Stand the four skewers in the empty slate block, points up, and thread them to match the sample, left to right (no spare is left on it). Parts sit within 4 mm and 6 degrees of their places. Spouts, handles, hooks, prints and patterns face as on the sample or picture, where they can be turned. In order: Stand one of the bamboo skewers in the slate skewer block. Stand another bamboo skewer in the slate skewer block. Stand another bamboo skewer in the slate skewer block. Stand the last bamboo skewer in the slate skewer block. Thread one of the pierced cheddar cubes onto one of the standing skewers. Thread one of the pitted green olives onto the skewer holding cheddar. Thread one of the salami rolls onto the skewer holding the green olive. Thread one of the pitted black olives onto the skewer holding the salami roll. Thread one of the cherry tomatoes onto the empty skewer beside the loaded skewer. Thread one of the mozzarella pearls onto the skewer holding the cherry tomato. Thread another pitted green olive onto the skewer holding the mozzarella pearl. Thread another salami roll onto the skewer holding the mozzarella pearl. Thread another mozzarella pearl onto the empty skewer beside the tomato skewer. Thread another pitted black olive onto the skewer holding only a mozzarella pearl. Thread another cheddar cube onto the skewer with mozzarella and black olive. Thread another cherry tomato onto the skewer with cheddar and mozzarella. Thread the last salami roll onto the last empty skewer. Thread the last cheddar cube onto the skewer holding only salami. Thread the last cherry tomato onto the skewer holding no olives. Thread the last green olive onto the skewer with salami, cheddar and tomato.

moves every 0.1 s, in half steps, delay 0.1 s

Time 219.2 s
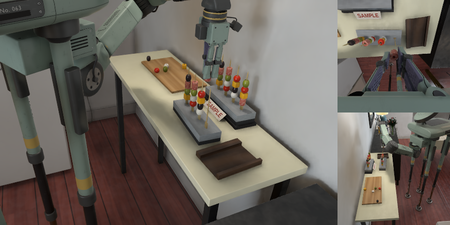C531 R531593459500600500534500406019e477558527

R511530498
R504526499
R500520500501500498507
R500512500
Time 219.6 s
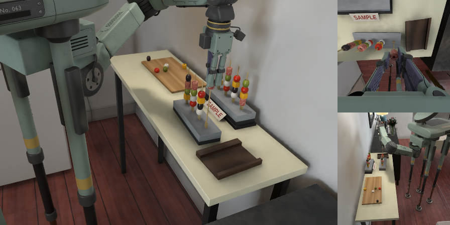C531 R533599458500600500534500406020e478560527

hold
hold
R498498499
R496488499
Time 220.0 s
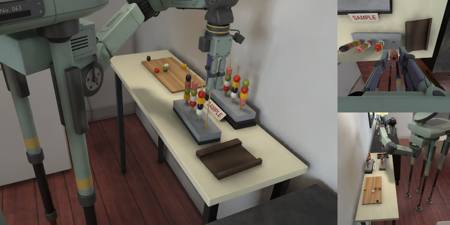C531 R533600458500600500534500406026e478560527

R492476497
R492474497
R494478498
R498488499
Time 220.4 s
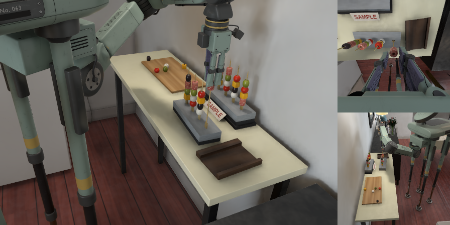C531 R532596458501600500534500406026e477558526

hold
hold
R500500500500500500482
hold
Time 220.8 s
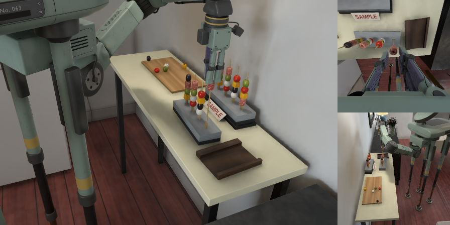C531 R532595458500600500534500406026e477557526

hold
hold
hold
hold
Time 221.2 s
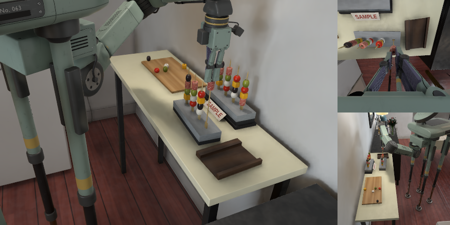C531 R532595458501600500534500406007e477557526

hold
hold
R498508499
R498516499
R500524500
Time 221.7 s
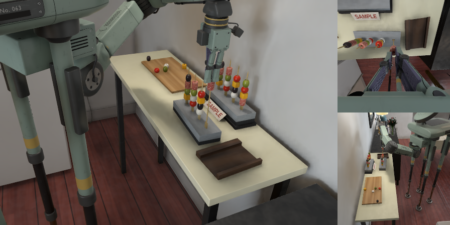C531 R531597458501600500534500406007e477558527

R502534501
R500556500
R500572500e508536513
R500582500
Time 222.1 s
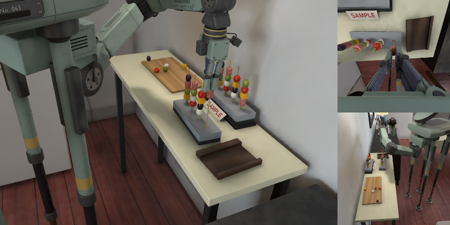C531 R532606458501600500534500406007e478562529

R501588498
R500584500
R500574500
R500556500
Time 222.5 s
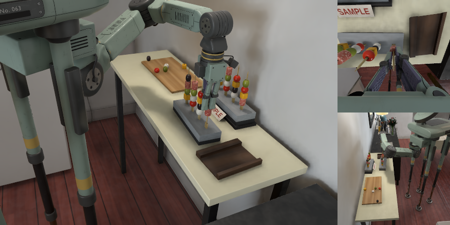C531 R532623458501600500534500406007e479569531

R498534499
R498518499
R500508500
hold
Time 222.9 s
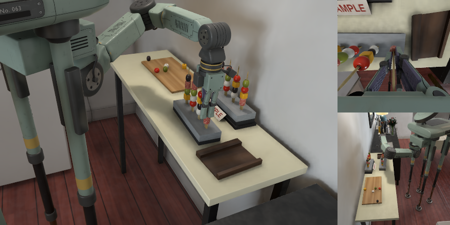C531 R531627458501600500534500406007e479571532

hold
hold
hold
R503490499499500502509
R511478504
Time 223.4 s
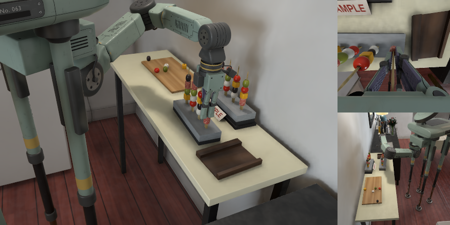C531 R532626458500600500534500406007e479571531

R541478515
R563484531500498500500
R546494561500488500500
R509502586501480498514e454512532
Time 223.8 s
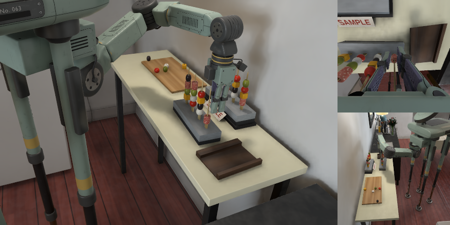C531 R541623465499600500537500407016e480570531

R482506602501474498500e431514543
R471506598500474500500e421508542
R467506597500474500500e419508536
R466506598502472501500e417510534
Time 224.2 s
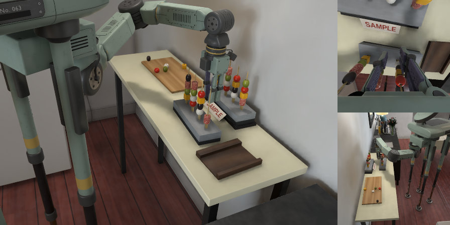C531 R536624487500600499555499416030e463573540

R466508598502472501500
R466508598502474501500
R468508599500474500500
R474506601500472500500
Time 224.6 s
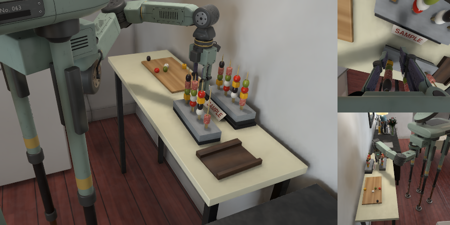C531 R528626508500600500570499429030e446575545

R481506604502472501500
R486506603502474501500
R490506603502474501500
R494504604500474500500
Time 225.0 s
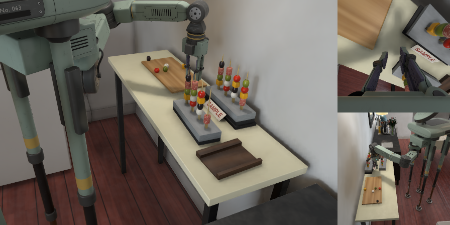C531 R525627530500600500584500445030e436577546

R497504603500474500500
R496504605502472501500e495510502
R497504603502474501500
R496506605503474499500
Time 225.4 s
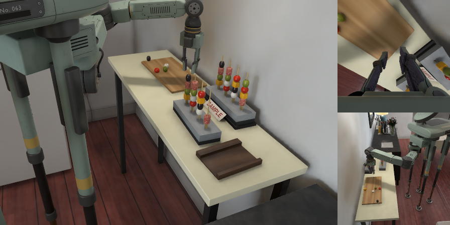C531 R524628553500600499593500463030e435579546

R496506605503474499500
R496504605502472501500
R497506601502472501500
R499508602503474499500
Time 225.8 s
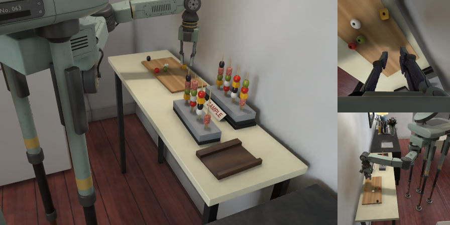C531 R522629575500600499598500482030e438580547

R499514597503476499500
R499520585502478501500
R499524555502486501500
R501522526503494499500
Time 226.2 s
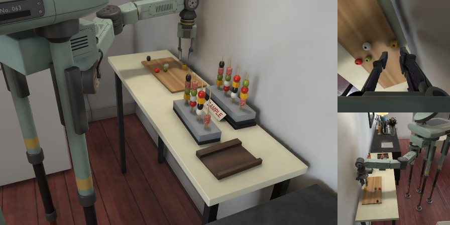C531 R521633593500600499600500498030e445583547

R503514510
R503508503
R502504501500500500500
hold
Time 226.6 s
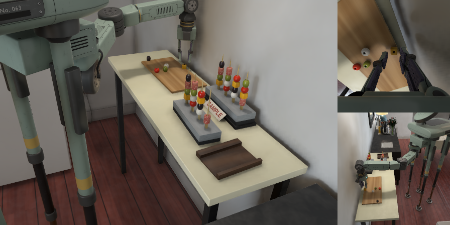C531 R522635594500600500600500499030e445584547

hold
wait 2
R501508498
R501518498
R501530498
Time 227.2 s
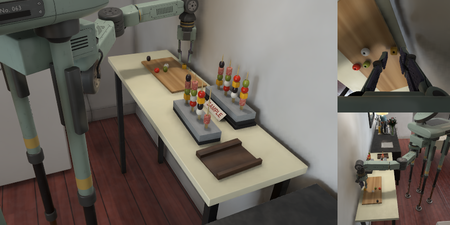C531 R522636594500600500600500499030e445584547

R500534500500502500500
R500528500
R502518501
R501510498
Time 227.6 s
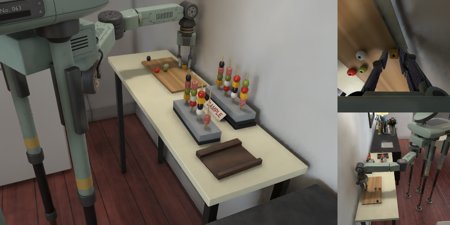C531 R522642594500600500600500498030e445587547

hold
R500500500
R500500500500500500489
R500500500
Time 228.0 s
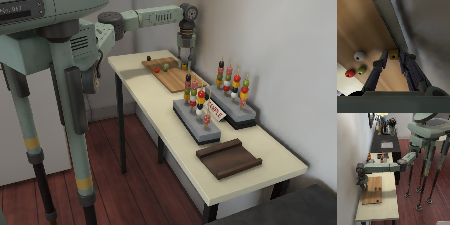C531 R522643594500600500600500498030e444588547

hold
hold
hold
hold
R500486500
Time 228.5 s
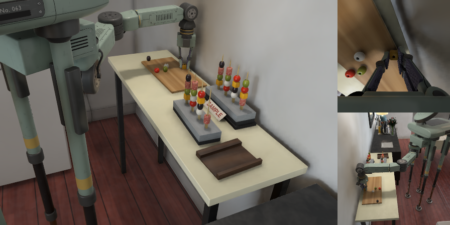C531 R522643594500600500600500498020e444588547

R498466499
R494436494500502500500
R488416485500504500500
R488408468500510500500
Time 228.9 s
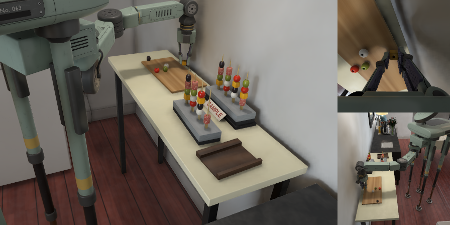C531 R521633593500600500600500497020e443581547

R490412452500514500500
R494422430500520500500
R497434414500522500500
R503450405499524502500
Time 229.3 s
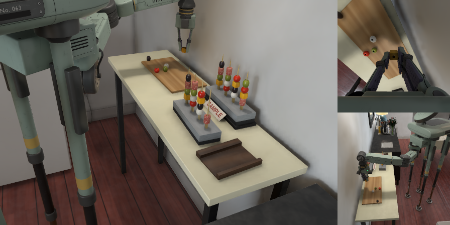C531 R519616581501600501599500485020e437572545

R506462400497526501500
R509472395497526501500e491490497
R509478393497526501500
R510482391498528499500
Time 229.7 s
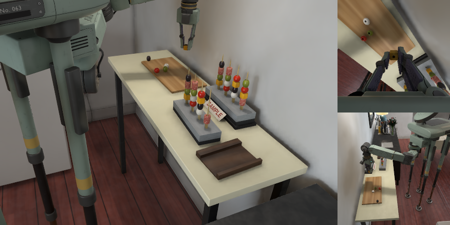C531 R521608559500600501594500467020e434569543

R510484391498528499500
R509486393497528501500
R512486391497528501500
R512484391498526499500
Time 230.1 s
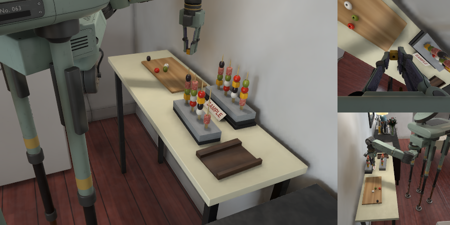C531 R523604536500600501585500448020e436566542

R512484390498526499500
R510484391497528501500
R510484391499528502500
R511484393500526500500
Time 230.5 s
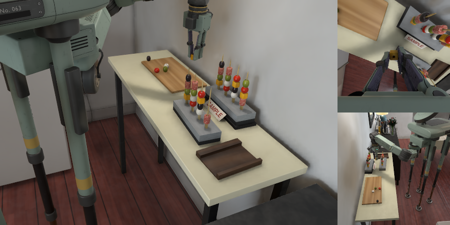C531 R525601513500600501573500432020e443562540

R512482391498528499500e554488486
R512484391498528499500
R511486393497526501500
R510484391497526501500
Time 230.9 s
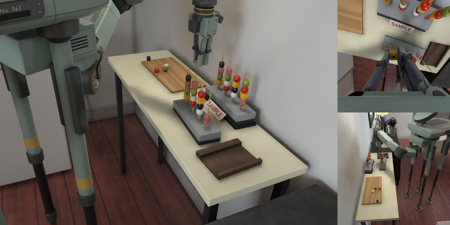C531 R528597490500600501558501418020e456558536

R510482391498526499500
R510484397498526499500e568486465
R509486410500524500500e577512470
R506490436498516499500e563520478
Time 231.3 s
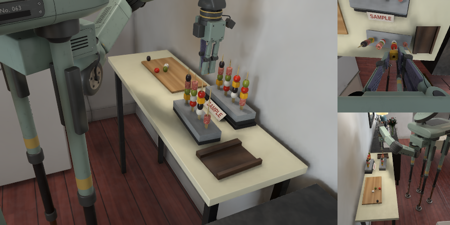C531 R530593467500600501541501409020e471555529

R503496463498510499500
R501498481
R501500492
hold
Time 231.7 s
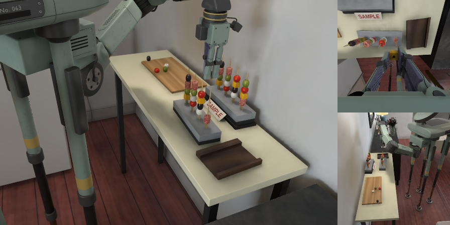C531 R531592459500600500535500406020e476556527

R501500498
hold
R500498500
hold
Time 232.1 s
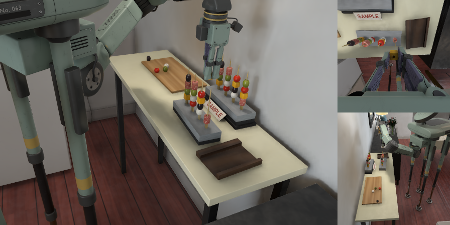C531 R531592459500600500535500406020e476556526

hold
hold
R504510499
R510518497
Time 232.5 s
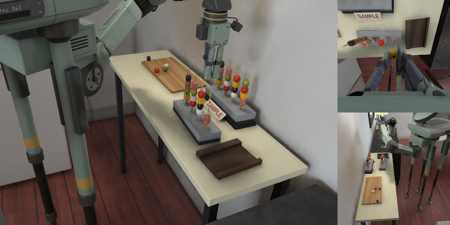C531 R531593459501600500535500406020e476557527

R512526496500502500500
R512530496
R509530499
R504524499
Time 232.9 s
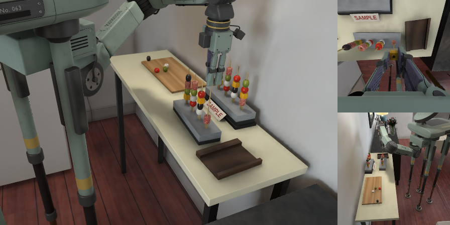C531 R533599458500600500534500406020e478559527

R500518500
R500516500500500500505
hold
hold
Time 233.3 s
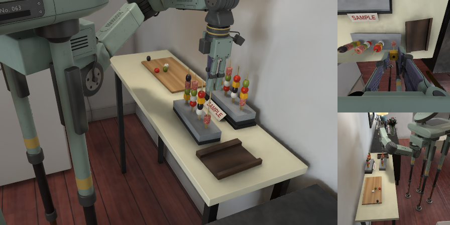C531 R533602458500600500534500406025e478560527

R500500500
R500498500
R496488501
R492476499
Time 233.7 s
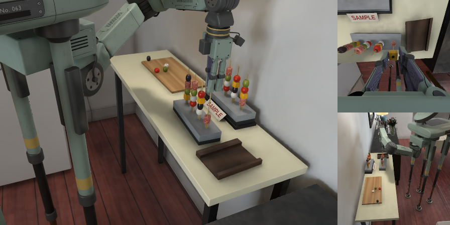C531 R533601458500600500534500406025e478560527

R492474497
R494480498
R496488499
hold
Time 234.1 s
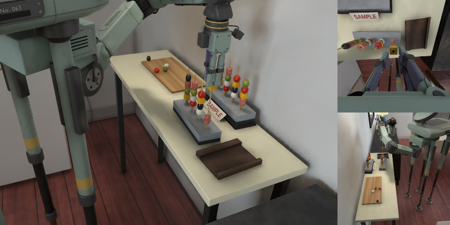C531 R532597458500600500534500406025e477558527

hold
R502500501500500500483
hold
hold
hold
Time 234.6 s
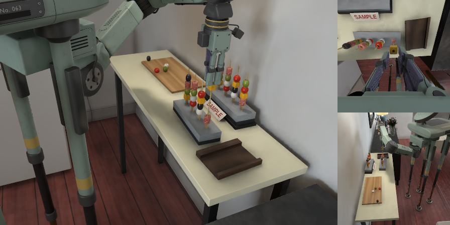C531 R532597458500600500534500406017e477557526

hold
hold
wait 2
R500508500
R500516500
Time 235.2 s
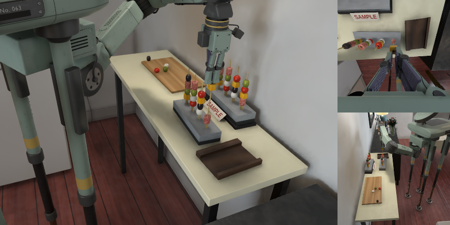C531 R532597458500600500534500406006e477558527

R500528500
R498540499
R496560499
R498576499e508536513
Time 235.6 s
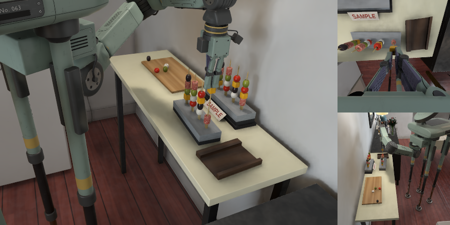C531 R532603458501600500534500406006e477561528

R498584499
R498580499
R498558499
R500538500
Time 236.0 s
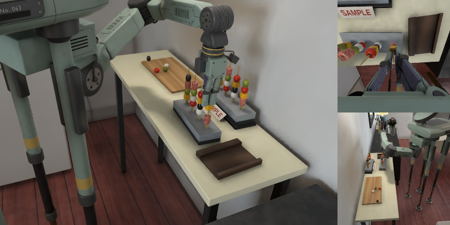C531 R532619458501600500534500406006e478567531

R500520500
hold
hold
R496490499499500502510
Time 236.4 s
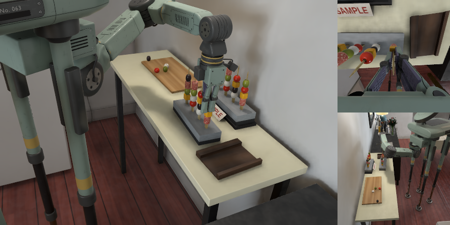C531 R532622458501600500534500406006e479568531

R486480497
R456478492500500500500
R425486494
R423496530e438508535
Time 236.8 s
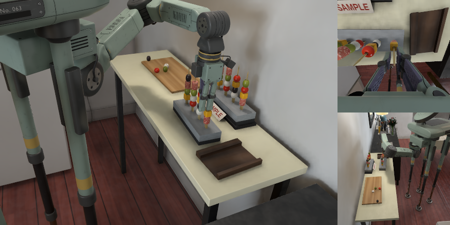C531 R525618457500600500534500406016e474565532

R437506569500500500519e416530550
R451512593e402540552
R459512600e398544546
R462512603e393538536
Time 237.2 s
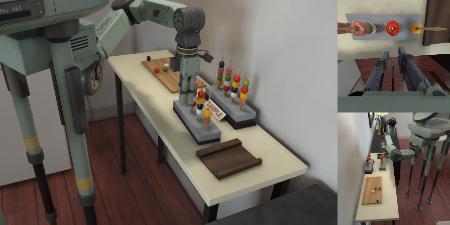C531 R512619471501600500534500406030e454573543

R464512604e382512521
R464512604e385510511
R466512605e391504501
R471512604e398498493
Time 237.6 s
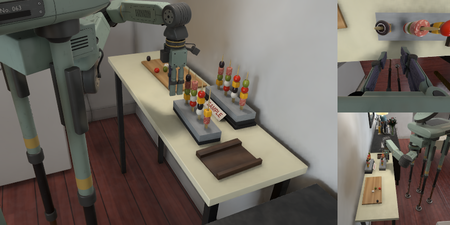C531 R504622493501600499534499406035e429577546

R474510606
R477510604
R480510608e440496484
R484510607e449486483
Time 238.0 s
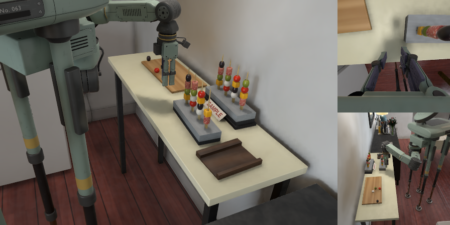C531 R498624516500600499534499406035e412578544

R486508608
R486510608
R486510610
R486510610
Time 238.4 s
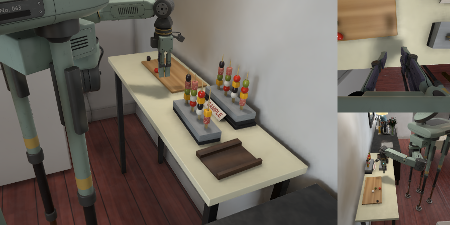C531 R495626539500600499534499406035e405581542

R487510606
R487510606
R487510606
R489518600
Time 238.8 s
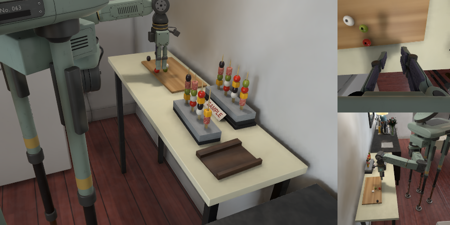C531 R491628563500600499534499406035e405583542

R491526590
R495528560
R498524529
R503516510
